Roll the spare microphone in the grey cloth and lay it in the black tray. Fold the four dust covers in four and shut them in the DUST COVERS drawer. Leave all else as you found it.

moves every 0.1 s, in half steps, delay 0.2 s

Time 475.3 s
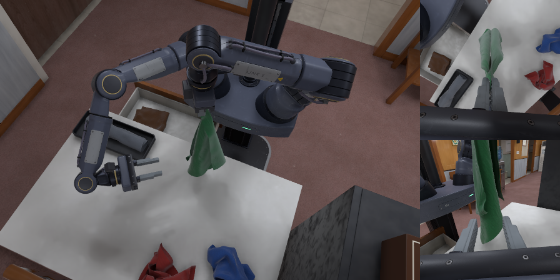C562 R470737348595511528528500404040e431693398 L503672359500600500515500401002e578635361

hold
hold
hold
hold
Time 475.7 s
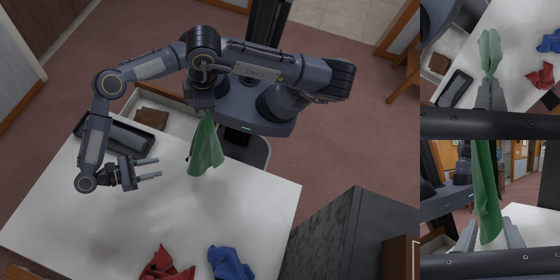C562 R470737348595511528528500404040e431693398 L503672359500600500515500401002e578635361

hold
hold
hold
hold
hold
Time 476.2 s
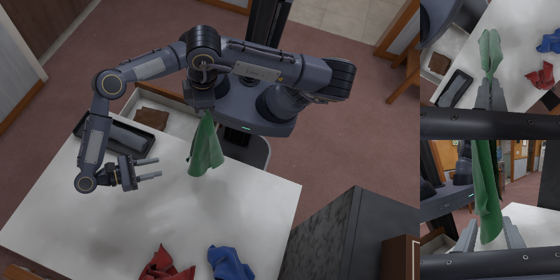C562 R470737348595511528528500404040e431693398 L503672359500600500515500401002e578635361

hold
hold
hold
hold
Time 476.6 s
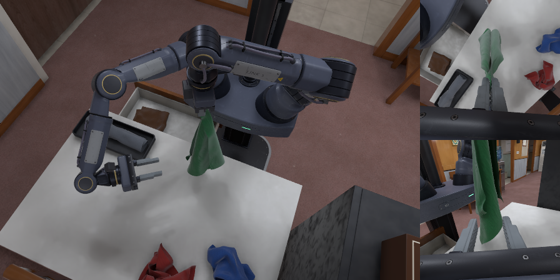C562 R470737348595511528528500404040e431693398 L503672359500600500515500401002e578635361

hold
hold
hold
hold
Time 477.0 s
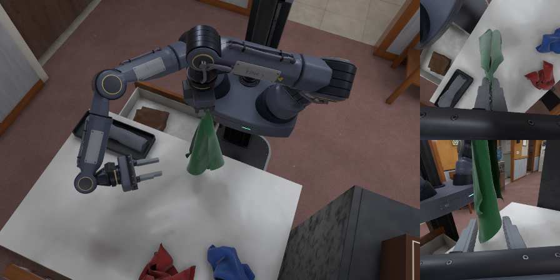C562 R470737348595511528528500404040e431693398 L503672359500600500515500401002e578635361

hold
hold
hold
hold
hold
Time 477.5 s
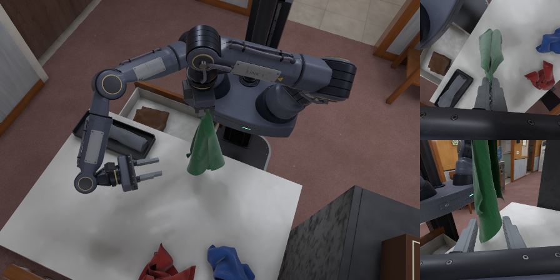C562 R470737348595511528528500404040e431693398 L503672359500600500515500401002e578635361

hold
hold
hold
hold
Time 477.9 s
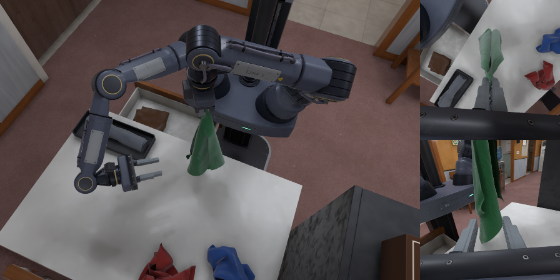C562 R470737348595511528528500404040e431693398 L503672359500600500515500401002e578635361

hold
hold
hold
hold
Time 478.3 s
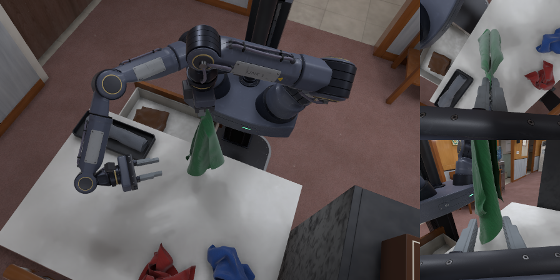C562 R470737348595511528528500404040e431693398 L503672359500600500515500401002e578635361

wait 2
R507496512498492505500 L504500511500508500500e499508492
R513494521495484510500 L505500524500514500500e497512486
R517492526492478514500 L507498529500516500500e495514483
R516494524492478514497 L507498528500516500500e496514484
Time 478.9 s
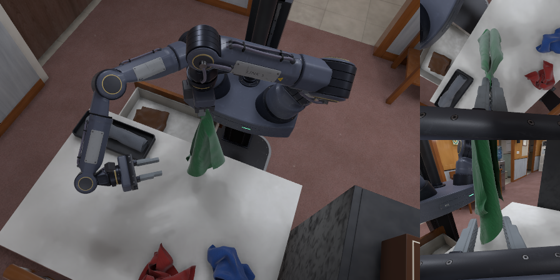C562 R471737349594514531531500405040e432691398 L503672361500600500512500401002e578636360

R514494525494480513500 L508498525500516500500e493516483
R514494525494480513500 L507500528502516499500e492518484
R514494525495480515500 L506498526502516499500e491518482
R515494522492478514500 L505498524500516500500e489518483
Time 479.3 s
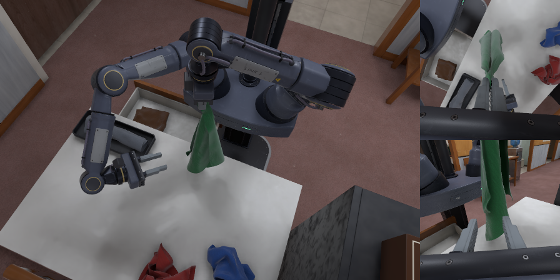C562 R474736354587523543545499411039e434685397 L504672366500600499500499400002e577639357

R514494520494482511500 L506498521500514500500e490514487
R514494520493484509500 L506500521500512500500e492512490
R514492520493486509500 L506500521500512500500e493510492
R514492520492484507500 L504500522500510500500e491510493
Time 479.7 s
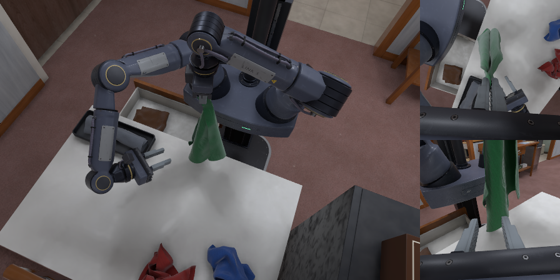C562 R476735358578533554557500418037e436679396 L505672370500600500490500400002e576642354

R514494520494484507500 L504498522500510500500e491510493
R514496520494486507500 L505498519500510500500e491510493
R514494518494486507500 L505498517500512500500e490512491
R514494518493486509500 L505498517500512500500e488512492
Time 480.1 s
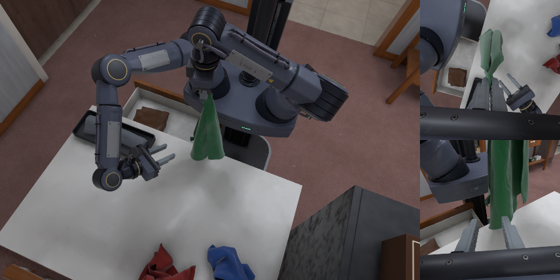C562 R479734362570539560565499424037e438674397 L505672374500600500483500401002e574643353

R515494516493486509500 L505500517500510500500e488512492
R513494516492486507500 L505500517500510500500e489512494
R513496516494484507500 L503500514500508500500e491510495
R513496516494486507500 L504500511e497506497
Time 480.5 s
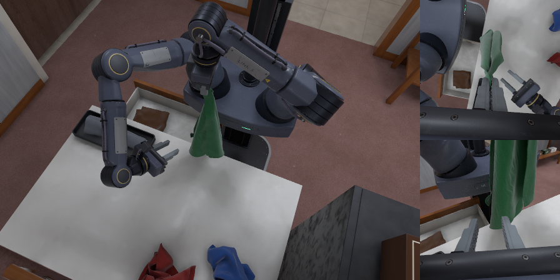C562 R481733365561546564573499431037e440669397 L506672378500600500475500403002e572646352

R511496511495492504500 L505500507500502500500e499504496
R504498505499496503500
hold
hold
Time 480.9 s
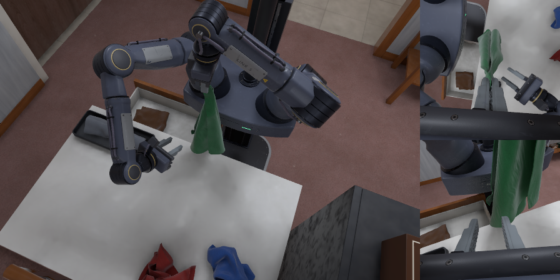C562 R483733368554551567578500437037e441667397 L506672379500600500472500404002e571646351

hold
hold
hold
hold
